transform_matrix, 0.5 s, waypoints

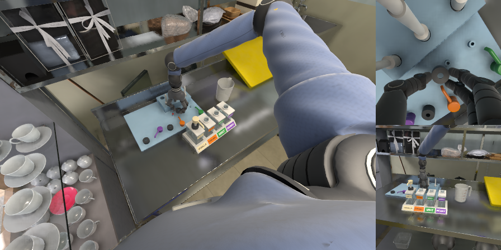R 785 -244 54, 1 0 -100, -55 -83 0, 32, tips 0 -25 176, 15 32 178, -15 26 178. Head -24 53. Camera 127 -36 801, 54 -24 -81, -40 -92 0
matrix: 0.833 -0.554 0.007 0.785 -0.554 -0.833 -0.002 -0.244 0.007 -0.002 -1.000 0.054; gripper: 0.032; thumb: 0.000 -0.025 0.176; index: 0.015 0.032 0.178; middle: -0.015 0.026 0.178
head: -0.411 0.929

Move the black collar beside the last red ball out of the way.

matrix: 0.833 -0.554 0.005 0.742 -0.554 -0.833 0.000 -0.289 0.004 -0.003 -1.000 0.068; gripper: 0.017; thumb: 0.000 -0.020 0.175; index: 0.015 0.027 0.177; middle: -0.015 0.022 0.177
head: -0.410 0.928
